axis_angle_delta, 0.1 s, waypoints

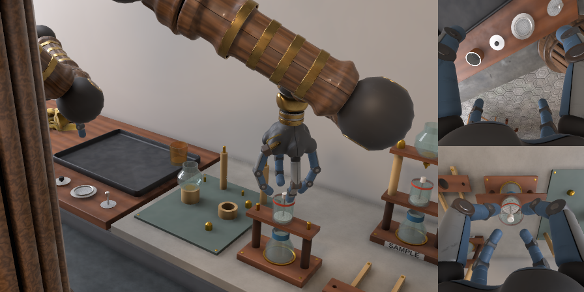R 460 -453 992, 0 0 -100, 87 49 0, 60, tips 0 -40 179, 40 0 179, 0 40 179, -40 0 179. L 560 332 995, 0 0 -100, 0 -100 0, 195, tips 0 110 179, 110 0 179, 0 -110 179, -110 0 179. Base. Camera -626 -664 1592, 86 31 -41, 35 -94 2

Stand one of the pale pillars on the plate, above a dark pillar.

right position: 6.6 3.0 2.4; rotation: -0.52 0.42 -0.75 0.4; gripper: 6.0; thumb: 0.0 0.0 -0.1; index: 0.0 0.0 0.0; middle: 0.0 0.0 0.0; ring: 0.0 0.0 0.0
left position: 0.0 0.0 0.0; rotation: -0.75 -0.67 -0.02 0.1
base: 0.0 0.0 0.0
